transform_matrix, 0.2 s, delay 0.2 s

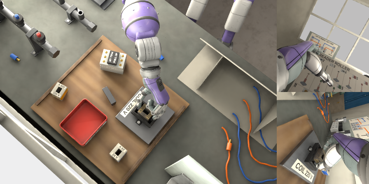R 628 -151 69, 59 -22 -78, 34 94 0, 34, tips 15 13 125, 15 80 125, 6 44 74, -10 40 66. L 381 303 271, 37 -88 -30, -89 -25 -37, 96, tips 15 12 123, 21 -106 124, 4 -106 125, -13 -107 122. Base. Camera 913 -144 1125, -30 -5 -95, -33 94 5
right matrix: -0.731 0.343 0.589 0.628 0.264 0.939 -0.219 -0.151 -0.629 -0.004 -0.778 0.069; gripper: 0.034; thumb: 0.015 0.013 0.125; index: 0.015 0.080 0.125; middle: 0.006 0.044 0.074; ring: -0.010 0.040 0.066
left matrix: -0.249 -0.893 0.374 0.381 -0.406 -0.254 -0.878 0.303 0.879 -0.371 -0.299 0.271; gripper: 0.096; thumb: 0.015 0.012 0.123; index: 0.021 -0.106 0.124; middle: 0.004 -0.106 0.125; ring: -0.013 -0.107 0.122
base: 0.000 0.000 0.000

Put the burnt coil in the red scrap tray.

right matrix: -0.731 0.343 0.590 0.630 0.264 0.939 -0.219 -0.152 -0.629 -0.005 -0.777 0.066; gripper: 0.013; thumb: 0.015 0.020 0.124; index: 0.015 0.070 0.125
left matrix: -0.249 -0.893 0.374 0.381 -0.405 -0.254 -0.878 0.303 0.880 -0.371 -0.299 0.271
